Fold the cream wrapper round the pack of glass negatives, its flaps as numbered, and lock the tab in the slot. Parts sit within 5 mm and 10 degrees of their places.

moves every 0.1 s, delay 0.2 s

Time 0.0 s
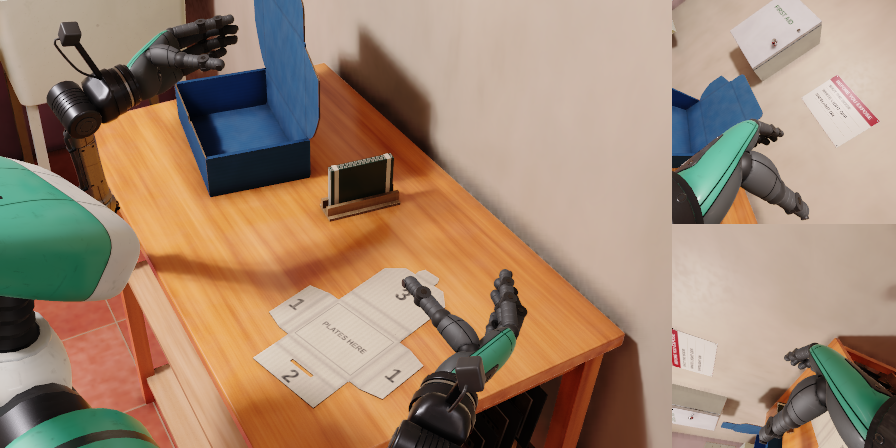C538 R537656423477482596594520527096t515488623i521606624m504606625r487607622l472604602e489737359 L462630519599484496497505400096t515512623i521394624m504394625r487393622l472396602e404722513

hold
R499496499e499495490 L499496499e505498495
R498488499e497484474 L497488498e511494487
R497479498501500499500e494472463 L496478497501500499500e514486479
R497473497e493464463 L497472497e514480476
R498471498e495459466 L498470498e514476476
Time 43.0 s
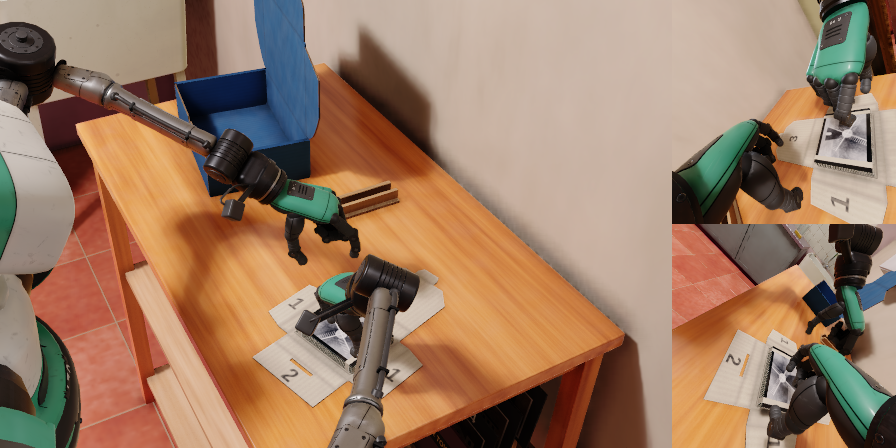C538 R505715458508599508454497589033t516514612i516579611m506543575r490540566l479539560e496665355 L502708496526597497404526510043t515494621i515416620m506456575r490460566l479461560e388641525

R497501475504519502500t500500499i500499498 L527501488500501496500t500497495i500499500e529500497
R494502479504519503500t500501500 L527504489500501496500t499499500i500501500m500500498r500500499l500500499e528504497
R492503484503519503500i500499500m500500498r500500498l500500498 L527506490499500495500t500499498i500501499m500500499r499500500e525509498
R489506489503519502500t500499500i500501500m501500500r501500500l500501500 L525509490499500495500t500499500i500501500r500500499e524514498
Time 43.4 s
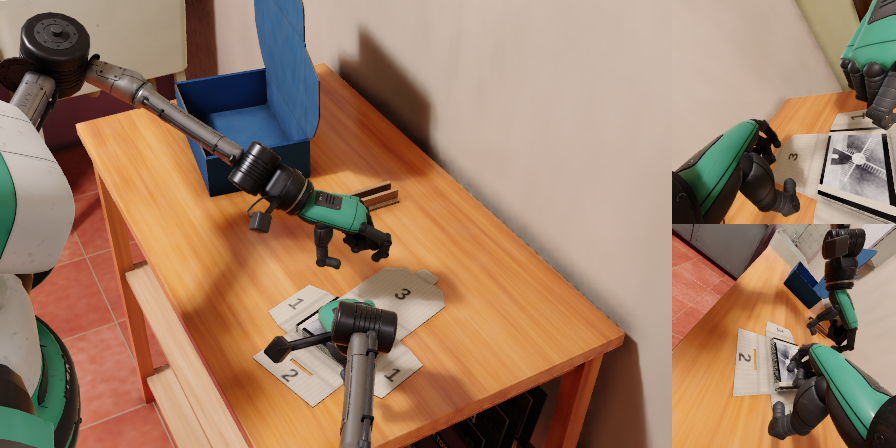C538 R504715447508599511480491597030t516516608i516578609m506543574r490540566l479539560e496664338 L513709491530595497405530512031t516485609i516421609m506456574r490460566l479461560e401637523

R486508495503519502500t500501500i500499500m500500499r500500499l500500499 L523512490499501495500t500499500m500500499r500500498l500499499
R483509501503519502500m500500499r500501499l500500499 L521516491499501496500t500499499i500500499m500500501r500500501l500500501
R481511507503519502500t500501500m500500498r500501498 L520518492499500496500i500500499r500500501e519520497
R477512513503519502500m500500498l500501498 L520520493500500495500e520515495
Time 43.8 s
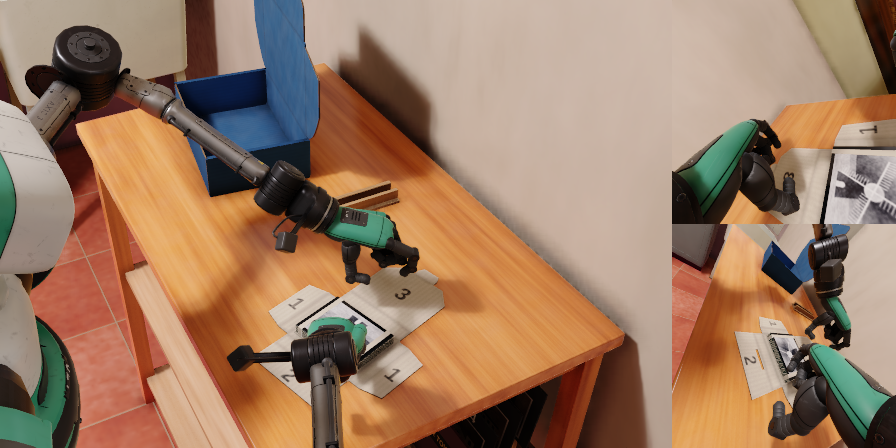C538 R500718444508599514507485599030t516516608i516578609m506543573r490540565l479539559e495662329 L524713487536593495407536512030t515484608i516423609m506456573r490460565l478461559e412642522

R476513517504519502500r500500499 L517519494500500496500e521510493
R475513519504519501500 L513514495500501497500e519502492
R477513516503518501500 L508511497e515500493
R482508513503514501500r500500499l501500500 L504509499500500498500e510500495
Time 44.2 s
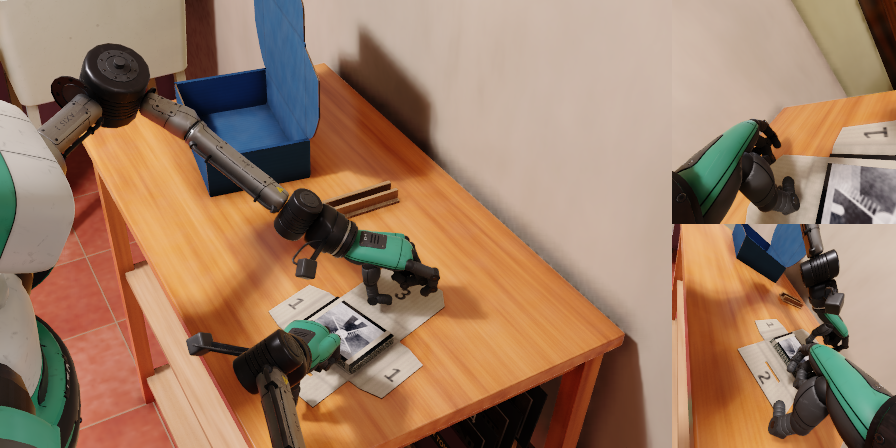C538 R490723449509598516534482592029t516517608i516577609m506543571r490541563l478540557e494670334 L532721485540592495409540512029t515483607i516423608m506456574r490460566l478461560e421647520

R488507508502509501500t500499499i500500499m500500504r500500502l501499503 L500508500e506500497
R495508504501505500500 L499504500
R499508501l500500502
R501506500500500500500r500500502l500500501 Lt501501500
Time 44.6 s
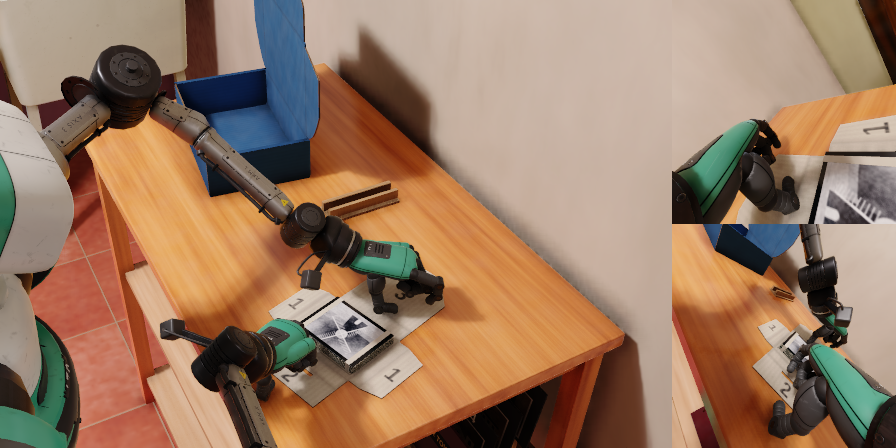C538 R483727454510598518550479584029t516517607i516577608m506543573r490541564l479539558e493680342 L534724484542591494410542512028t515483607i516423608m506456574r490460566l478461560e426647518

hold
Rt501500500
Lt502502500
hold
hold
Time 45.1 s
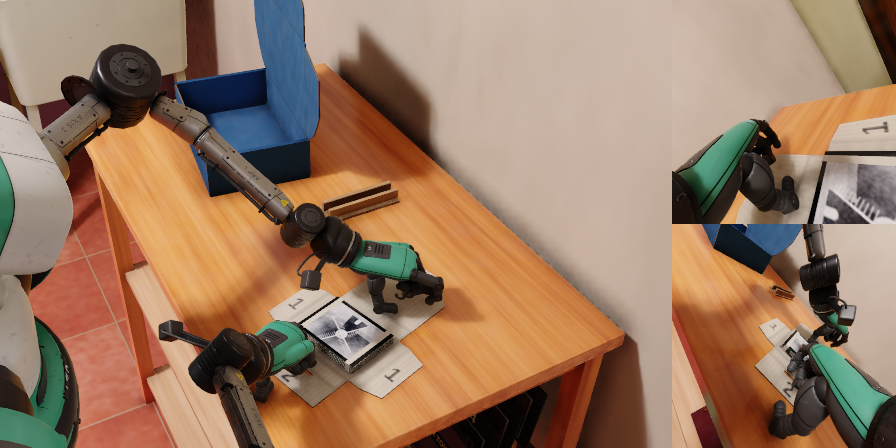C538 R483728454511598518550479584028t515517606i516577608m506543575r490541566l479539560e493681343 L533724484541591495410542513028t515483607i516423608m506456574r490460566l478461560e426646518

R505503504t501499501 L500506500t502502500
R509501507500499500500 L500508500e503504499
R511501509 L499509500t502502500e502501499
R510501508
R507500504
R505498502501501500500 Lt502503500
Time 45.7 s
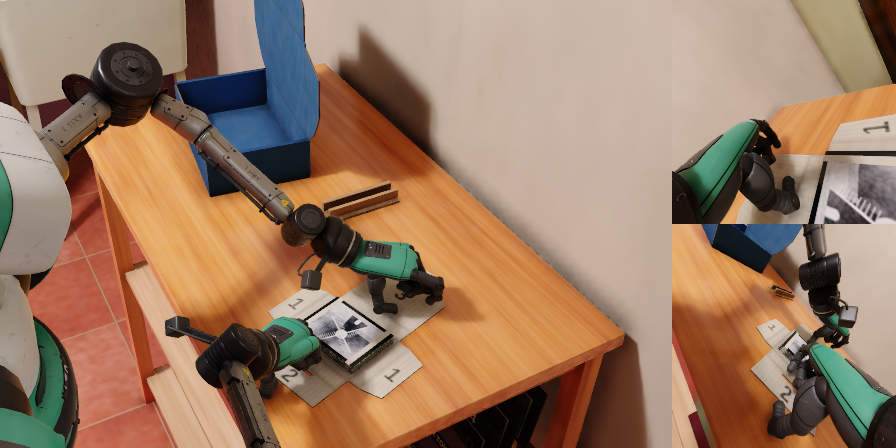C538 R485728456511598517550480584029t516516607i516577608m506543575r490541566l479539560e493680344 L534724484541591495410541513029t516483607i516423608m506456574r490460566l478461560e427645517

R505492502501503499500
R506485503502505499500t499501499
R507481505502506498500t498502498
R509481506502507498500t497503498
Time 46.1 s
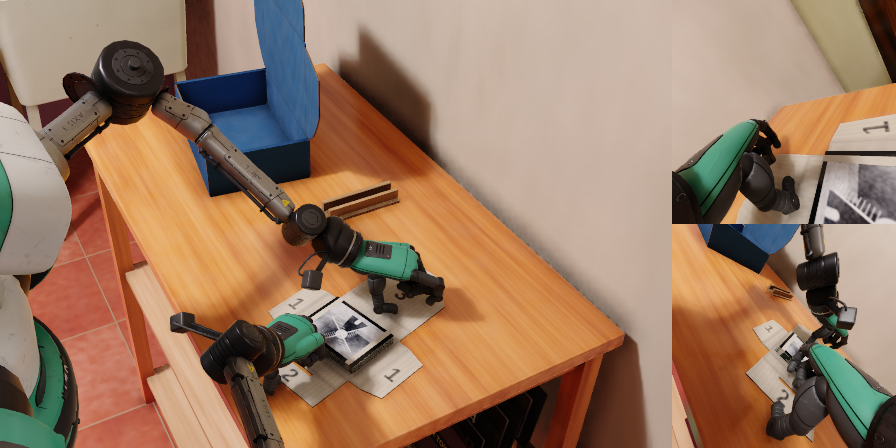C538 R487726457511598518551479583031t518514608i516577608m506543575r490541566l479539560e493680345 L534724484541591495410541513029t516483607i516423608m506456574r490460566l478461560e428644516

R511481507502507498500t497504498
R514482508502506498500 L499507499t503504500
R518480504501499499500t498504498 L499498500
R521480499500490500500t498503498 L497488500
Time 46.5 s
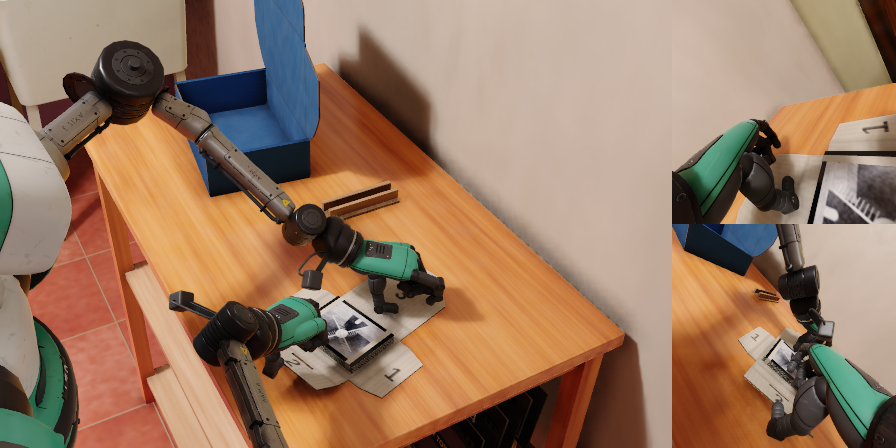C538 R489719458515597520558476578031t517515607i516577608m506543575r490541566l479539560e493679348 L534724484541591495410541513028t515482607i516423608m506456574r490460566l478461560e428644516

R523486494499484500500t500499500 L487478503500500500500
R525495491499481500500t501498501 L475475505501502502500t499499499
R527501489500480501500e501484477 L465483507501503504500t498498499
R528505489500481501500e501483481 L461493509501503505500
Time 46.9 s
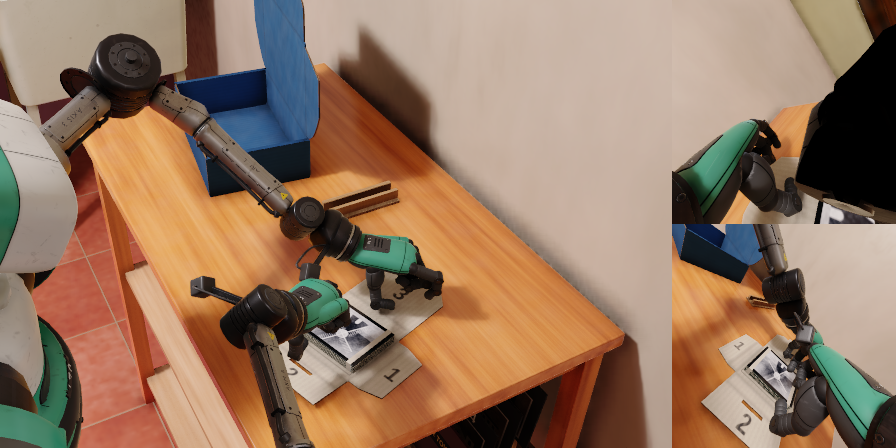C538 R497712459513597521550475583027t515519606i516577608m506543575r490541566l479539560e495674344 L532720485540591495410541513031t518486607i516423608m506456574r490460566l478461560e425640517

R529506490499481501500e501485488 L460500510501503506500
R529506491499481501500e501490494 L460503510501503506500
R529506491500481500500e500498499 L460504510501503506500
R528508492500481500500e500506506 L459505510501503506500
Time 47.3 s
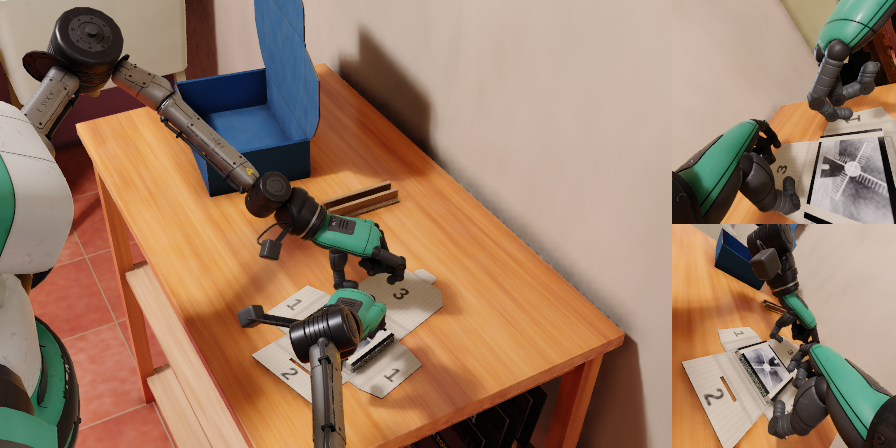C538 R508713454506597522525477594029t516517607i516577608m506543575r490541566l479539560e495667336 L516716487535594494408535518029t516484607i516423608m506456574r490460566l478461560e412632520

R525510495499480500500 L460506509501503506500
R523516498499480500500 L461509509501503506500
R520523504500480500500 L465516508501503505500
R517528507501482500500 L471522507501503505500
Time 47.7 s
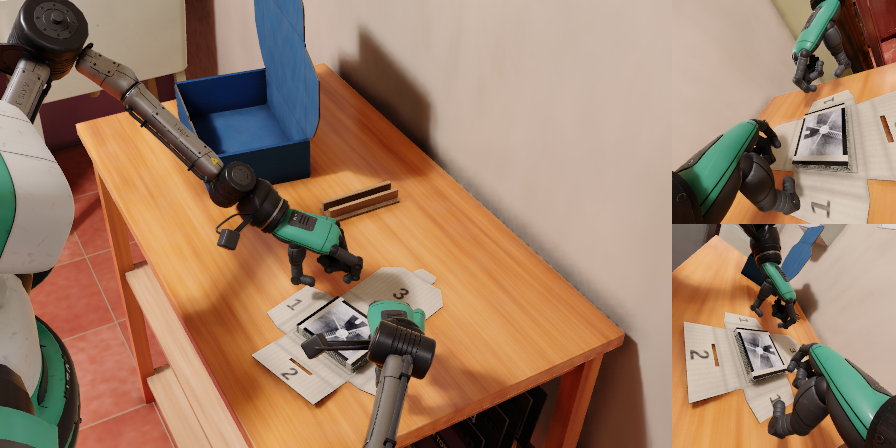C538 R520717451500598522499478598029t516517607i516577608m506543575r490541566l479539560e495669338 L500718490527596494407528522029t516483607i516423608m506456574r490460566l478461560e400629521

R509524506501488500500 L483521504
R504515502 L494514502
R501507499 L499507500
R500504499
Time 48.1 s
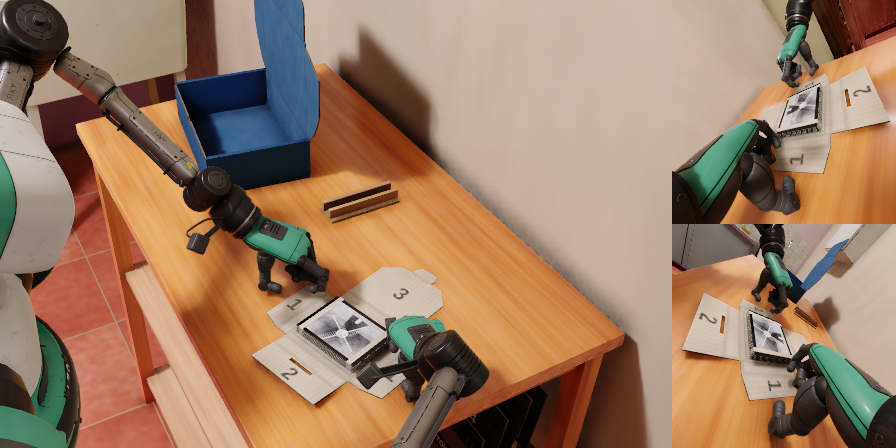C538 R526727454494597522476477594029t516517607i516577608m506543575r490541566l479539560e494678351 L488726493522597494406523526029t516483607i516423608m506456574r490460566l478461560e393631522

Rt500499500 L500503500
Rt500498500
hold
Lt501502501
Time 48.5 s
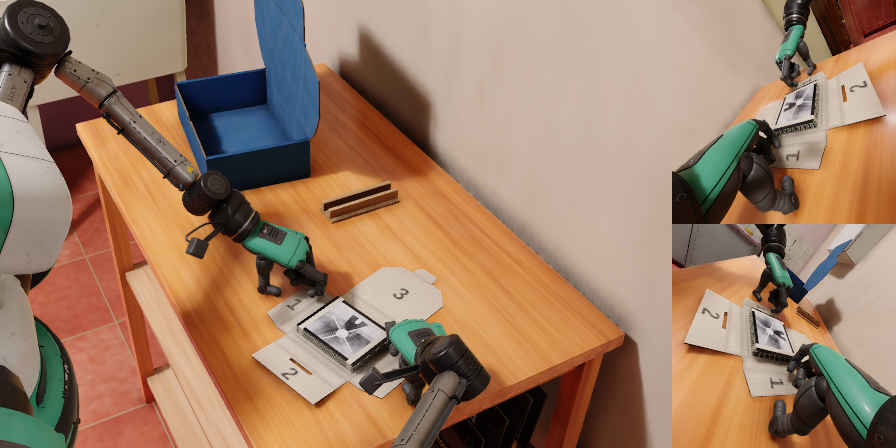C538 R526728453494597522475477594028t516518607i516577608m506543575r490541566l479539560e493678352 L488727493521598494406522526028t515483606i516423608m506456574r490460566l478461560e394632522

R500503500 L501503499
R497502502t501498501 L503502494
R493502504500499500500 L504502489
R492502505 L505502488
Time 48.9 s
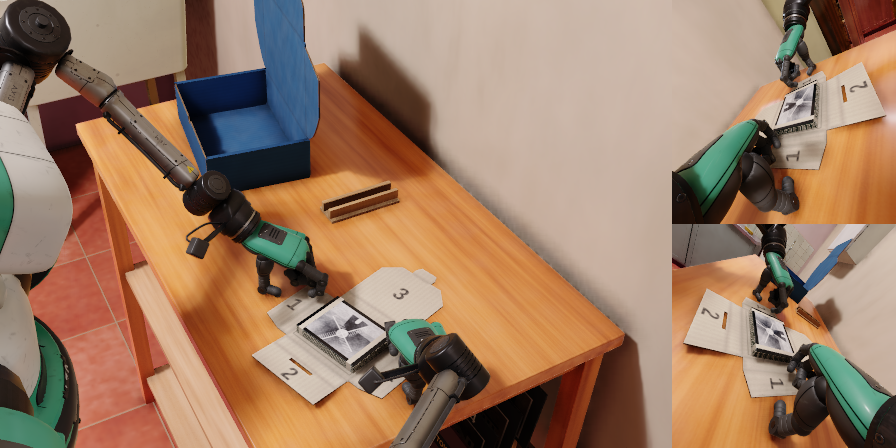C538 R526728454494597522475477594029t515517607i516577608m506543575r490541566l479539560e493678352 L488727492521598495406522526029t515483607i516423608m506456574r490460566l478461560e394631522

R494502504t502499500 L505502492
R496501503 L503501496t503501500
R497501503 L503500497
R498499502501501501500t504501500 L502499497499499499500
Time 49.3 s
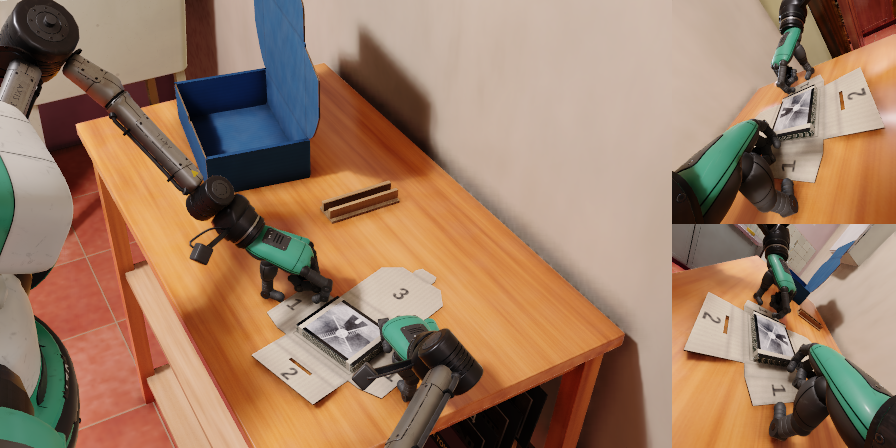C538 R524727455495597522474478594031t514515607i516577608m506543575r490541566l479539560e493678352 L489727489521598495406521526031t513485607i516423608m506456574r490460566l478461560e397630521

R498496502501502501500t504501499 L501496498499498499500t505499499
R497491502501503500500 L501491498499497498500t505498499
R496487503502503500500t504502499e503492494 L502486498499497498500t505498499
R494484505502504501500t504503499 L503484496499496497500t505497499
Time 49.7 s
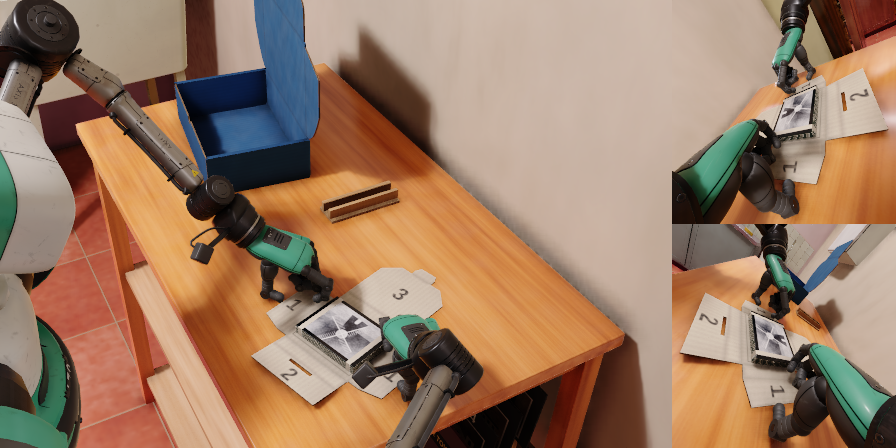C538 R524727455494597522476477594032t515514608i516577608m506543575r490541566l479539560e493678351 L490726489521598494406522525032t515486608i516423608m506456574r490460566l478461560e397630521

R493484506502505501500 L505484494500495497500
R492486508503505501500t504504498 L507485493499494497500t504496498
R493489505503505501500 L509485493499495498500t504496498
R501491490501505500500 L511481494499497497500e502491496
